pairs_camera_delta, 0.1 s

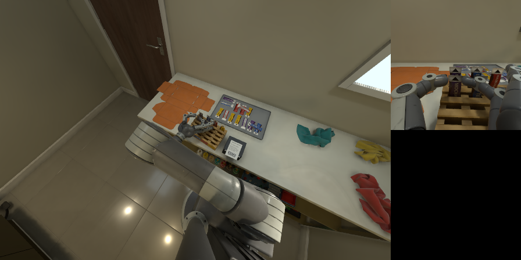R 20 -90 878, 59 -69 41, 80 51 -30, 27, tips 0 -28 158, 30 113 165, 0 22 160, -30 114 166. Base. Camera 1659, 0 -50 -87

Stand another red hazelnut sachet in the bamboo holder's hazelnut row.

position x=+8 y=-9 z=-26 rotation rx=-1.0 ry=+0.3 rz=+0.4 grip=+9 thumb thumb_x=+0 thumb_y=-4 thumb_z=+0 index index_x=+0 index_y=+7 index_z=-5 middle middle_x=+0 middle_y=+6 middle_z=+0 ring ring_x=+0 ring_y=+7 ring_z=-5 | base forward=+0 left=+0 turn_left=+0.0
